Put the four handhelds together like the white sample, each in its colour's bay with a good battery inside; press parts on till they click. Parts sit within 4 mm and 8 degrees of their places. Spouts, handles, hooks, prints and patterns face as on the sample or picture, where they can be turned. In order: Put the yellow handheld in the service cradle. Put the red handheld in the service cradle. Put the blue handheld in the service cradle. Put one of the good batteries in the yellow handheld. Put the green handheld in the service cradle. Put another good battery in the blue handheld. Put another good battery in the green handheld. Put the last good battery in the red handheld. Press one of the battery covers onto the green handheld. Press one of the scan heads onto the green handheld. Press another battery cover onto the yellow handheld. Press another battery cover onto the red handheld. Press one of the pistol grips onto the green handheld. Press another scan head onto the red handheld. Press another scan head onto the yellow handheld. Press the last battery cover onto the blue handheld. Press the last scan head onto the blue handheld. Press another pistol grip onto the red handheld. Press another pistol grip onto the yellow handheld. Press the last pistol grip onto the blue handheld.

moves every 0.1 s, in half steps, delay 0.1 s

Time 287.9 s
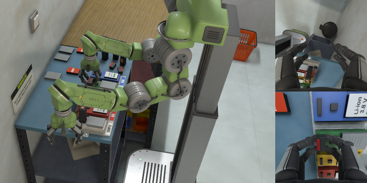C541 R462790593500600500599500486017t519484645i518517645m482517645r482484645e537743604 L450761471500600500401500486076t518546646i518454647m482454647r482546647e518725498

R503504501t500499500i500501500m500501500r500500501
Rt500499500i500501500m500501500r500499500
Rt500499500i500501500m500501500r500499500
Rt500499500i500502500m500502500r500499500
R503496501t500494500i500506500m500507500r500494500
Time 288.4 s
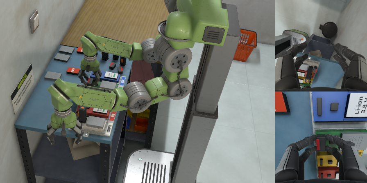C541 R462791593500600500599500486022t519481645i518520646m482519646r482481646e537743604 L451761471500600500401500486076t518546646i518454647m482454647r482546647e518725498

R501486504t500486500i500513500m500514500r500486500
R497466510500506500500t500482501i500517501m500517501r500481500
R489450520500514500500t500487501r500486500
R472448542500532500500
R453460564500552500500m500503500
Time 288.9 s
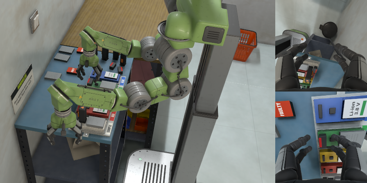C541 R459782597500600500597500475058t519462647i518537647m482537647r482463646e533739605 L451761471500600500401500486076t518546646i518454647m482454647r482546647e518725498

R436480586500570500500
R425496602500580500500i500501500
R421508609500586500500
R420514612501588502500
R422518611501588502500
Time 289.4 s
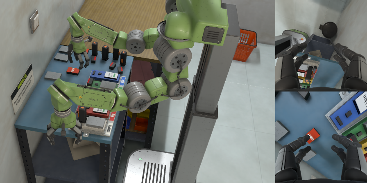C541 R439781622501600499557499418060t519462647i518538647m482538647r482462646e514735614 L450761471500600500401500486076t518546646i518454647m482454647r482546647e518725498

R423518609503586501500
R425520603503584501500
R430524595501576504500
R444526576501562504500
R460526555501544504500
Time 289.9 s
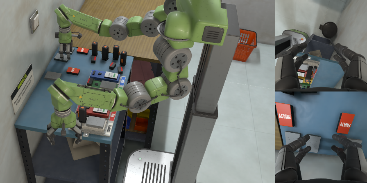C541 R421787648502600499491499400060t519462647i518538647m482538647r482462646e495723627 L450761471500600500401500486076t518546646i518454647m482454647r482546647e518725498

R480522530501526504500
R494514511
R500508500
hold
R502498499501500502500
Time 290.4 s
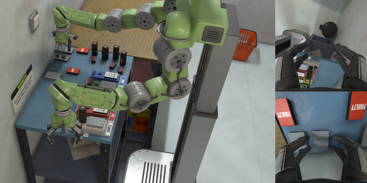C541 R418791652500600500479500402060t519462647i518538647m482538647r482462646e491719630 L451761471500600500401500486076t518546646i518454647m482454647r482546647e518725498

hold
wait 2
R504498499
hold
R504496499
hold
